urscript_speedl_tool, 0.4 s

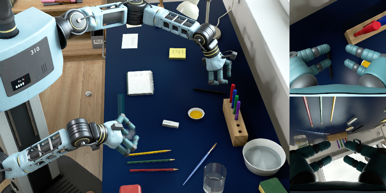R -72 1012 955, 72 55 43, -32 -29 90, 24, tips 19 -20 109, 19 21 109, -19 20 109, -19 -20 109. L 273 1052 1266, 39 90 -18, -40 0 -92, 28, tips 19 22 110, 19 -22 109, -19 -22 109, -19 22 109. Camera 1150, -3 66 75, 100 4 0

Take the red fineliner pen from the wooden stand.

speedl(in_tool([-0.008, -0.020, 0.071, 0.02, 0.05, 0.07]), a=5) # right
rq_move(199) # right
set_thumb([0.000, 0.000, 0.000]) # right
set_index([0.000, 0.000, 0.000]) # right
set_middle([0.000, 0.000, 0.000]) # right
set_ring([0.000, 0.000, 0.000]) # right
speedl(in_tool([0.107, 0.082, -0.070, -0.14, 0.07, 0.27]), a=5) # left
rq_move(191) # left
set_thumb([0.000, 0.000, 0.000]) # left
set_index([0.000, 0.000, 0.000]) # left
set_middle([0.000, 0.000, 0.000]) # left
set_ring([0.000, 0.000, 0.000]) # left
